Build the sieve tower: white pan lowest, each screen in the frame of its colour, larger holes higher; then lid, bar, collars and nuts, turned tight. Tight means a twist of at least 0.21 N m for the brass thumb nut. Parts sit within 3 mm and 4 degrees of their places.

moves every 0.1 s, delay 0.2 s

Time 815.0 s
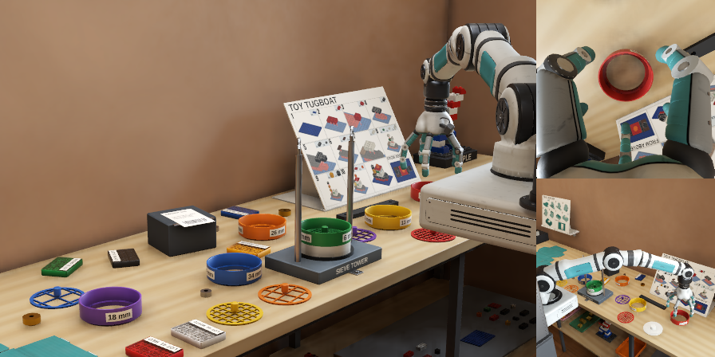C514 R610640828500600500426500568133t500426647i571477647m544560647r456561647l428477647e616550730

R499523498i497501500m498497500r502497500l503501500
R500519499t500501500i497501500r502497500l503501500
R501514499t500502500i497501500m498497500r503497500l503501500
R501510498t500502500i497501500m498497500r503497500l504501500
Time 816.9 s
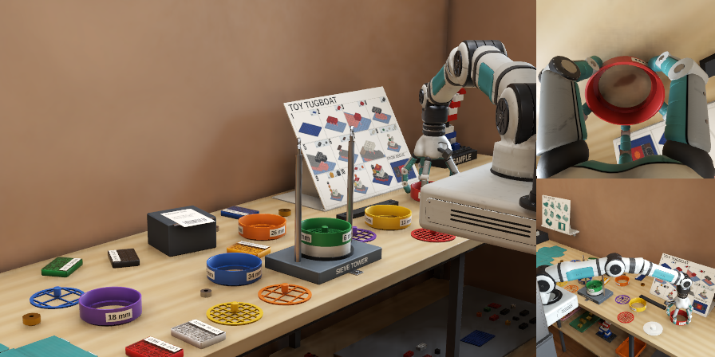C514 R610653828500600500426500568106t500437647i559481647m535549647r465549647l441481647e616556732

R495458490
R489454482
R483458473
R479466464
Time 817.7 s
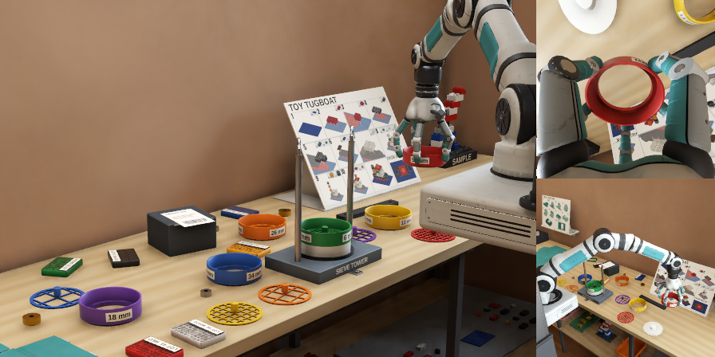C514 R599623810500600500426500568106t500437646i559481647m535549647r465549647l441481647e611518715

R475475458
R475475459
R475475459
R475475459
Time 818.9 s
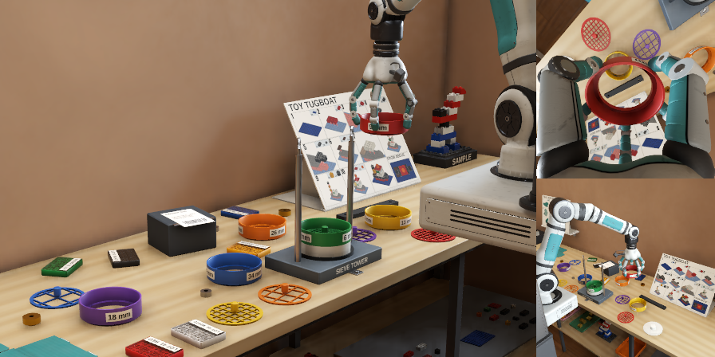C514 R566593757500600500427500568106t500437646i559481647m535549647r465549647l441481647e607488673

R475476460
R476476460
R475477459
R475478458
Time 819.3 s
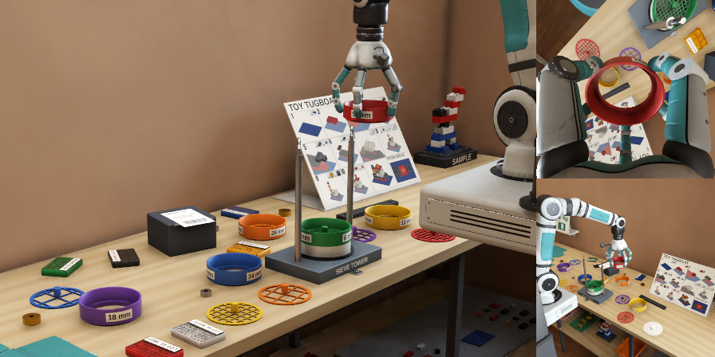C514 R553581737501600501427500568106t500437646i559481647m535549647r465549647l441481647e610484658

R475481458
R474484458
R473490457
R474498457
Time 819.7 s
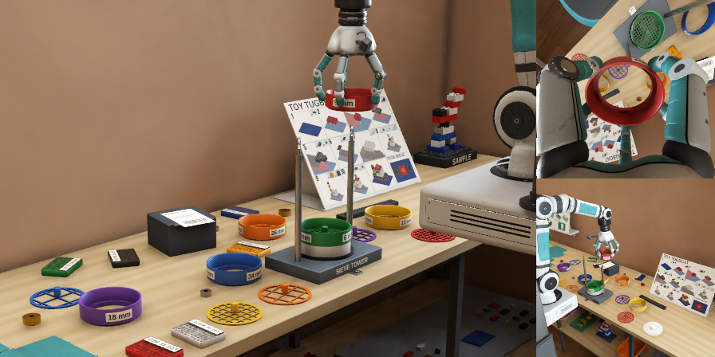C514 R542572718501600501427500568106t500437646i559481647m535549647r465549647l441481647e614483650

R479517465
R485534475
R492546487
R498551497
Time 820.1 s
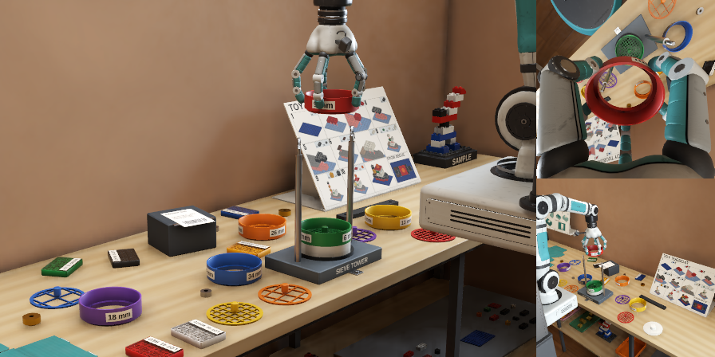C514 R531576700501600501427500568106t500437646i559481647m535549647r465549647l441481647e612483649

R502553501
R502552501
R502549500
R502545500
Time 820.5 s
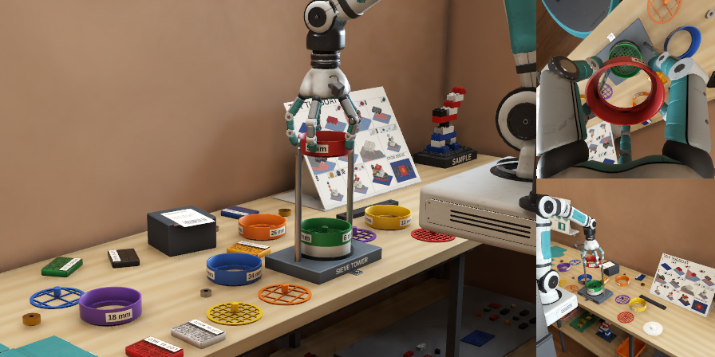C514 R529599698501600500427501568106t500437646i559481647m535549647r465549647l441481647e603485655

R501534500
R501523500
R502511500
hold
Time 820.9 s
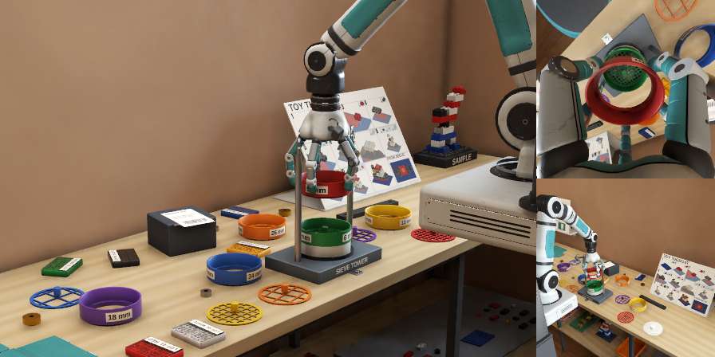C514 R529617698501600500426501568106t500437646i559481647m535549647r465549647l441481647e595488660

hold
hold
hold
hold
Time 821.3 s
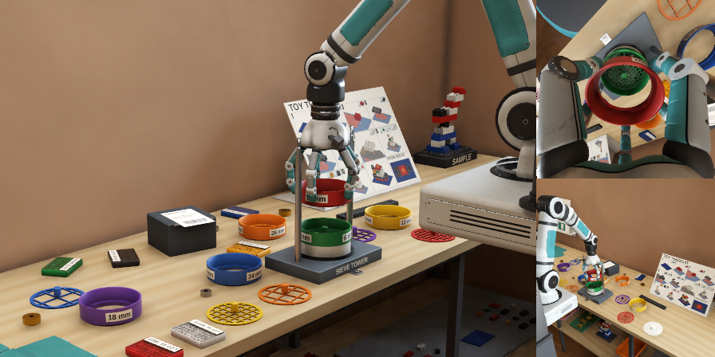C514 R529619698500600500426500568106t500437646i559481647m535549647r465549647l441481647e594488660

hold
R502499501
R503499502
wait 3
R501507499
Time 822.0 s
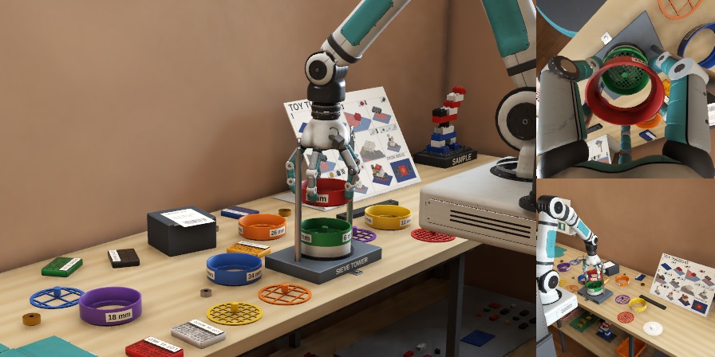C514 R530619699500600500427500568106t500437646i559481647m535549647r465549647l441481647e594488660

R501516499
R502522500m490487498r511487499
R502524500
R502520500
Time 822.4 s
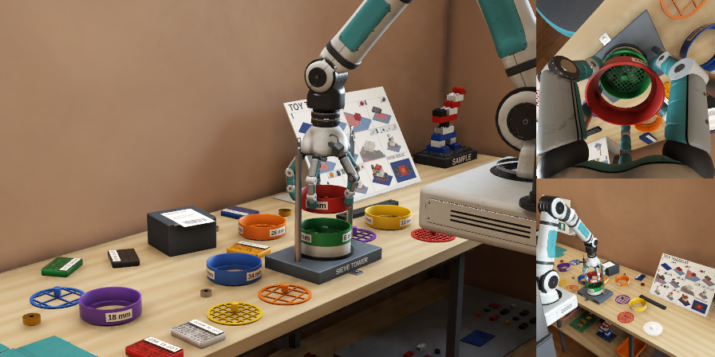C514 R530625699500600500426500568106t500437646i559481647m535549647r465549647l441481647e591490662

R502514500
R502510500
R501508500
R501504500
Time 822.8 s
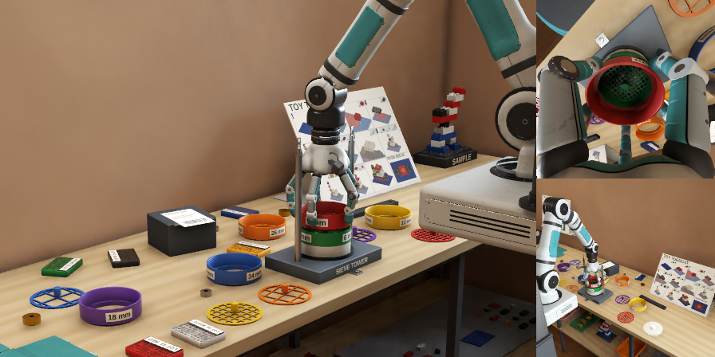C514 R530632699500600500426500568106t500437646i559481647m536549647r465549647l441481647e587492665

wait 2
Rt500505500i492503500m495493500r505493500l508503500
Rt500499500i500500501m500500501r500500501l500500501
Ri501500500m500501500r500501500l499500500
hold
Rt500499500i501500500m500500499r500501500l499500500
Rm501501500r499501500
Rt500495500i505498500m503504500r497504500l495498500
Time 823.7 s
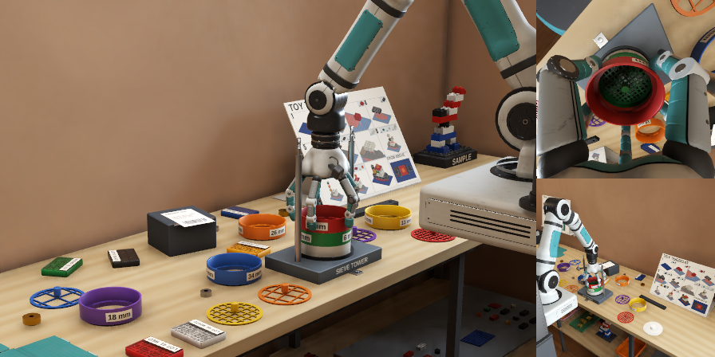C514 R530634699500600500426500568110t500435646i561481647m536551647r464551647l439480647e585493666

Rt500495500i505498500m505506500r496505500l495498500
Rm504505500
Rt500499500
hold
hold
